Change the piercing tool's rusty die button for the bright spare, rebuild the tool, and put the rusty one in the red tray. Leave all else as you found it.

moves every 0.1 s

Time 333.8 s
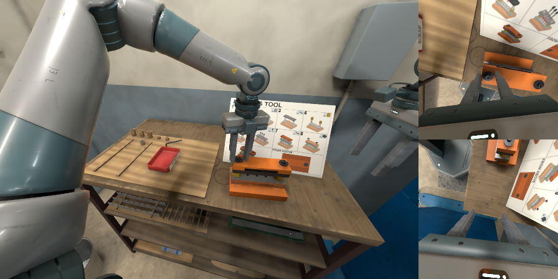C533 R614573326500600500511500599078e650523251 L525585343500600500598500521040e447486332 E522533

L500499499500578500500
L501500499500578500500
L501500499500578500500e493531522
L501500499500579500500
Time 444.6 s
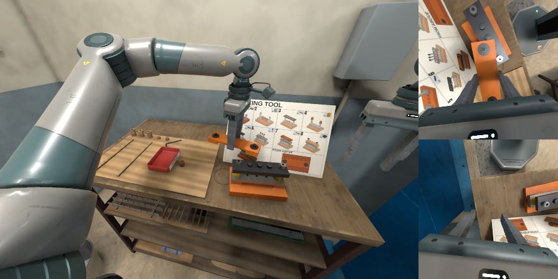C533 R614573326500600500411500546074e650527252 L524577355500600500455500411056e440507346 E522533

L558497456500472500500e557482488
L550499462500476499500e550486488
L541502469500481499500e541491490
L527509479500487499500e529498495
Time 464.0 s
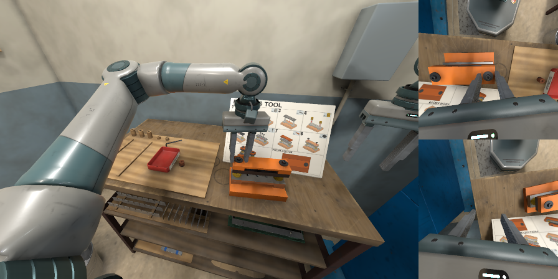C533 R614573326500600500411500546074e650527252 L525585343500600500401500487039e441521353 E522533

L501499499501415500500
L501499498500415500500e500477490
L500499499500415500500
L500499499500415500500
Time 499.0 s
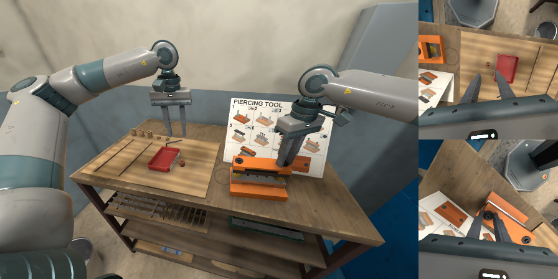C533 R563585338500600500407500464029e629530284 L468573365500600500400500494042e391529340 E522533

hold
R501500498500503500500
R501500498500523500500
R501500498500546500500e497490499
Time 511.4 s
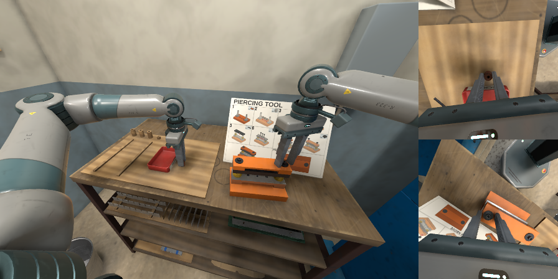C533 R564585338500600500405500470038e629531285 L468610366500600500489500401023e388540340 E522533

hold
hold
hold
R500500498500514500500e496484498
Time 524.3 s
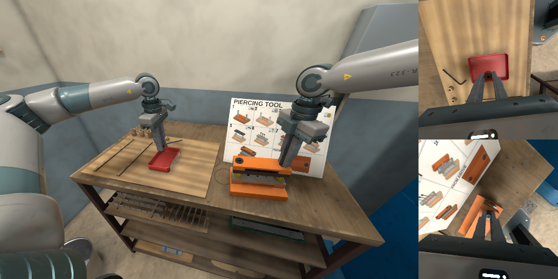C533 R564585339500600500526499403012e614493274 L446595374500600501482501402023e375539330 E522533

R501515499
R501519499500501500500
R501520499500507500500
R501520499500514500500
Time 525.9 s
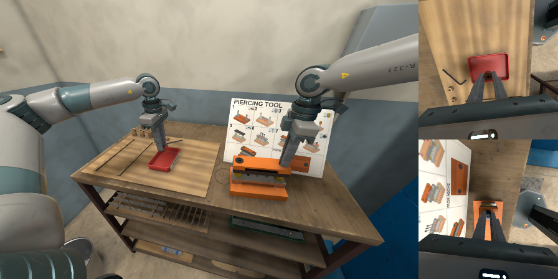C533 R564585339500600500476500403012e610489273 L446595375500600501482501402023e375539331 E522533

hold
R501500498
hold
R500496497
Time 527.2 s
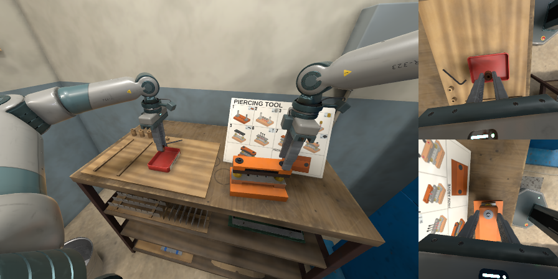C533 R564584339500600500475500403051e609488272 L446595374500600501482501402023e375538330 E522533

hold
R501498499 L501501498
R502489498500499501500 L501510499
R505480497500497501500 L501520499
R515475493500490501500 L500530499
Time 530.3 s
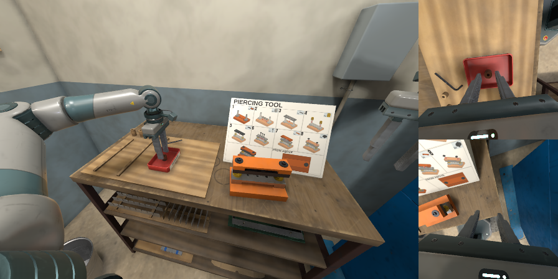C533 R614565319500600500581500442050e645503239 L446604374500600500482500402040e374542330 E522533

L501433499
L501431498
L501439498
L500452498
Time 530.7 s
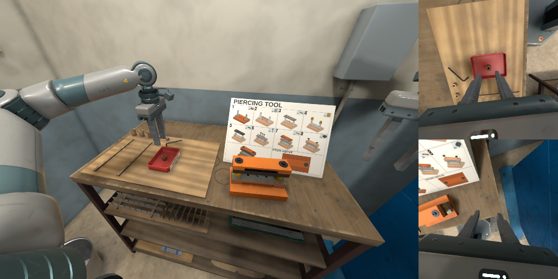C533 R614565319500600500581500442050e645503239 L446584374501600500482501402040e376535330 E522533

L500469498
L500483498
hold
hold
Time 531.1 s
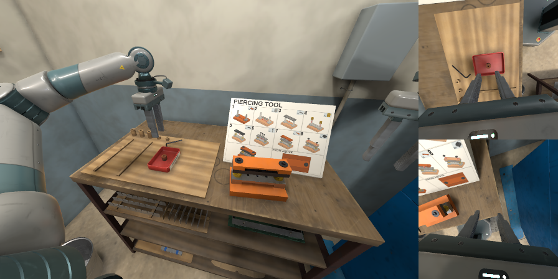C533 R614565319500600500581500442050e645503239 L446576374501600500482500402040e377532330 E522533

hold
hold
hold
hold
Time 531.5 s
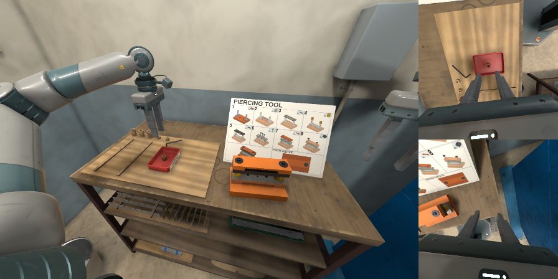C533 R614565319500600500581500442050e645503239 L446576374500600500482500402040e377532330 E522533

hold
hold
hold
hold
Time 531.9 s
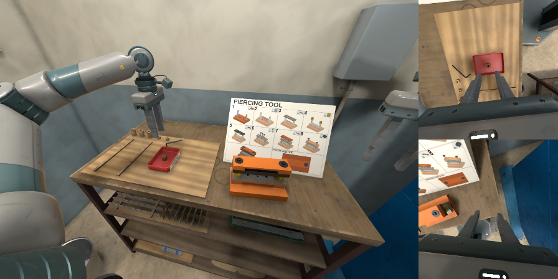C533 R614565319500600500581500442050e645503239 L446576374500600500482500402040e377532330 E522533

done
